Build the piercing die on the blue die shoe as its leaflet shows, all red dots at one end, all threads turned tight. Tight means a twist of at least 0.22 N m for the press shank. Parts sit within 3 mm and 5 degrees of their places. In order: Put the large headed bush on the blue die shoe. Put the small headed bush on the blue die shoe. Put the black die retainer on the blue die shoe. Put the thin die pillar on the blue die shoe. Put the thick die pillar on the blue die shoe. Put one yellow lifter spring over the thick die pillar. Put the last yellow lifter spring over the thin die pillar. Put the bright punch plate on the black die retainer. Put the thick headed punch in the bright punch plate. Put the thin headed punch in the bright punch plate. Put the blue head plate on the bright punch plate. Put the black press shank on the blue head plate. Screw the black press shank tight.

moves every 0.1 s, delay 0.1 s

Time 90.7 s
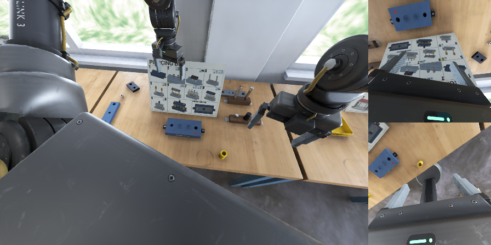C559 R563581290500600500588500453110e618499263 L484591369500600500412500547110e427508350

hold
R500497500 L500497500
R500490500e500490500 L500490500e500491500
R500481500e500481500 L500481500e500481500
R500476500e500476501 L500476499e500475500
R500479499e500479501 L500479499e500478501
R500486499e500486501 L500486499e500485500
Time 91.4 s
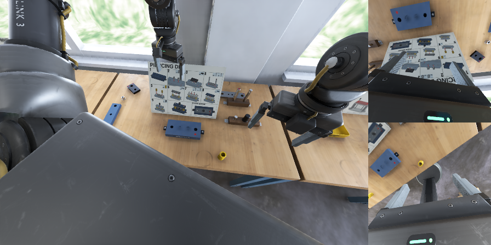C559 R563581290500600500588500453110e618498263 L484591369500600500412500547110e427507350

Le500494500
hold
hold
hold
hold
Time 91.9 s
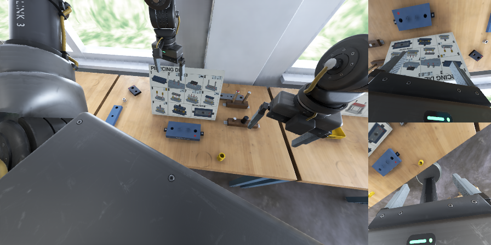C559 R563581289500600500588500453110e618499262 L484591369500600500412500547110e427508350

B501500501
B508500507
B521500520
R500501503 L500501503 B535501534
B547502546
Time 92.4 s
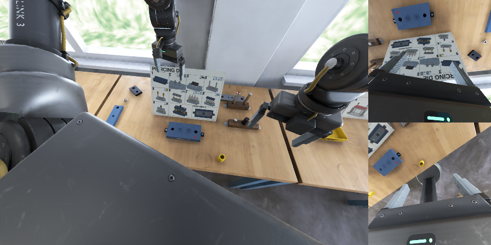C558 R564581290500600501588500453110e619499269 L484590369500600501412500547110e426508353

B555503552
B560503555
B558503554
L498499497 B553502549
L498498496 B543502540
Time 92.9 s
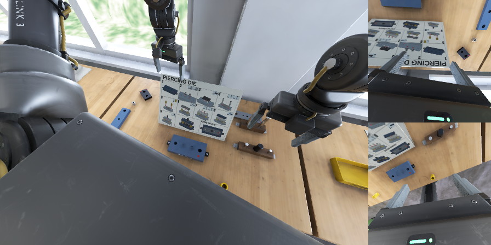C559 R563582289500600500588500453110e618499266 L483591369500600500412500547110e425507350

B531501529
L500498497 B515500515
hold
hold
hold
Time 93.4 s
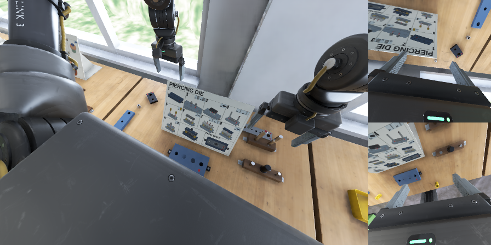C559 R563581289500600499588500453110e618499262 L484591368500600500412500547110e427508349

hold
hold
L501502504
hold
hold
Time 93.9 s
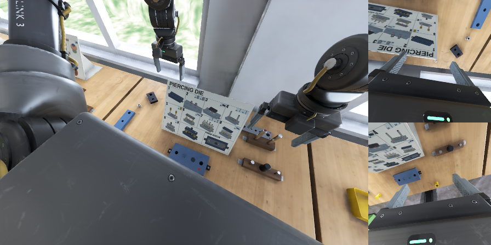C559 R563581289500600500588500453110e618499262 L484591369500600500412500547110e427508349

hold
hold
hold
L493507503500504500460
L485514505500508500460
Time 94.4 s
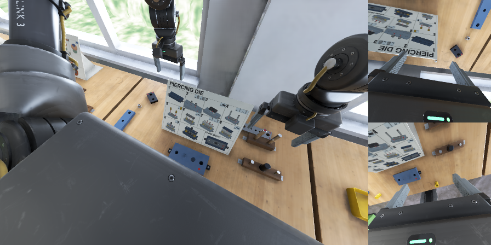C559 R563581290500600500588500453110e618499263 L484591369500600500412500547110e427508350

L475524506500513500460
L468530508500516500460
L464535509500519500460
L464535511500519500470
L464536511500520500500e474519498
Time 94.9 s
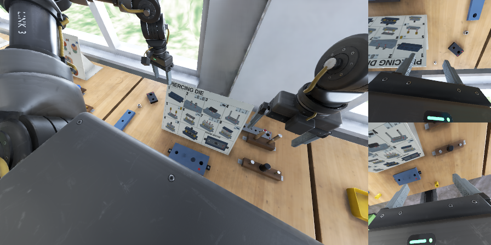C559 R563581290500600500588500453110e618499263 L471604372500600500426500567062e415517351

L464535510500519500500
L464535509500520500500
L464535509501520500500e473529497
L464534510501520500500e475529496
L463536510500519500500e475531495
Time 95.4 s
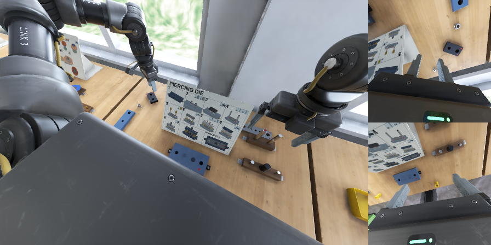C559 R563581290500600500588500453110e618499263 L454621377500600500451500587040e403529350

L463535510500519500500e478529494
L464535510500519500500e478530493
L464535510501520500500e480528492
L465535510501520500500e482530492
L466535510501520500500
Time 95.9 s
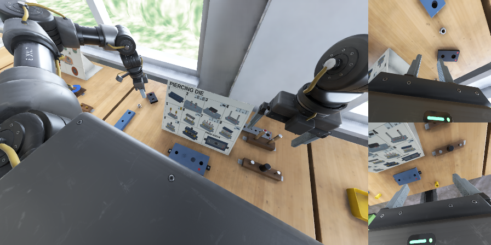C559 R563581290500600500588500453110e618499263 L436637382500600499481501598040e394542346

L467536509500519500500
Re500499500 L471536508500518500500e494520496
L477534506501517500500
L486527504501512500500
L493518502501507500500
